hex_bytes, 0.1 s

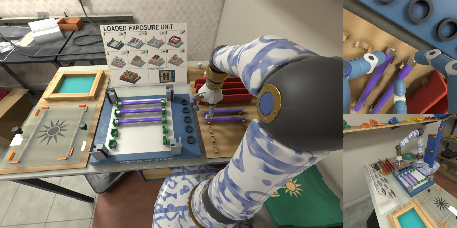R 145 507 396, -3 100 -1, -8 1 100, 47, tips 0 -31 147, 27 16 147, -27 16 147. Base. Head -5 53. Camera 580, 0 80 60, 100 0 0

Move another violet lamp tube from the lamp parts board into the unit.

6D480A81D800800800AC1800800800800800800800800800800800800800800
